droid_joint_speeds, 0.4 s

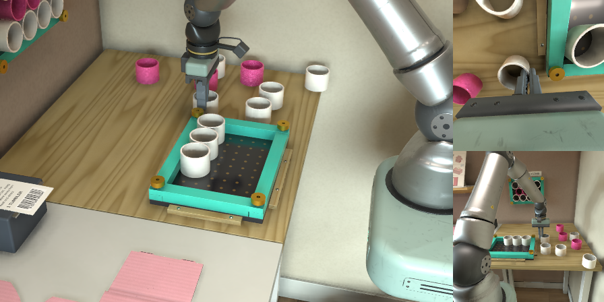R joints 9 36 -17 100 14 46 -33, 531 -196 42, -1 0 -100, 0 100 0, 4. Torso joints 477. Camera 203 1015 747, 18 -81 -55, -97 -23 3

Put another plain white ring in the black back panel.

[-0.01, -0.06, -0.02, -0.02, -0.03, 0.08, 0.02, 1.00, 0.000]
